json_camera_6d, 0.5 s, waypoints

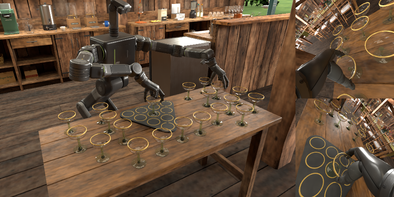R 34 9 1304, 3 90 42, 100 -1 -6, 78, tips 16 0 125, 23 95 125, 6 92 126, -10 43 56, -22 42 51. L 488 -94 1514, 2 90 43, -76 -27 59, 96, tips 15 12 123, 23 -106 124, 6 -106 125, -10 -40 66, -21 -39 60. Base. Camera 1423, -2 -90 -43
{"right": {"position": [0.034, 0.009, 1.304], "rotation": [0.052, -0.425, 0.903, 0.998, -0.009, -0.062], "gripper": 0.078, "thumb": [0.016, 0.000, 0.125], "index": [0.023, 0.095, 0.125], "middle": [0.006, 0.092, 0.126], "ring": [-0.010, 0.043, 0.056], "little": [-0.022, 0.042, 0.051]}, "left": {"position": [0.488, -0.094, 1.514], "rotation": [-0.645, 0.341, -0.684, -0.764, -0.267, 0.587], "gripper": 0.096, "thumb": [0.015, 0.012, 0.123], "index": [0.023, -0.106, 0.124], "middle": [0.006, -0.106, 0.125], "ring": [-0.010, -0.040, 0.066], "little": [-0.021, -0.039, 0.060]}, "base": [0.000, 0.000, 0.000]}

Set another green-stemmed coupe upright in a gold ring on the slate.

{"right": {"position": [0.034, 0.011, 1.305], "rotation": [0.060, -0.425, 0.903, 0.998, -0.005, -0.068], "gripper": 0.080, "thumb": [0.016, -0.001, 0.125], "index": [0.023, 0.096, 0.125], "middle": [0.006, 0.094, 0.126], "ring": [-0.011, 0.043, 0.056], "little": [-0.022, 0.042, 0.051]}, "left": {"position": [0.488, -0.094, 1.514], "rotation": [-0.645, 0.341, -0.684, -0.764, -0.267, 0.587], "gripper": 0.068, "thumb": [0.015, -0.001, 0.124], "index": [0.024, -0.093, 0.126], "middle": [0.006, -0.091, 0.125], "ring": [-0.010, -0.041, 0.066], "little": [-0.021, -0.039, 0.061]}, "base": [0.000, 0.000, 0.000]}
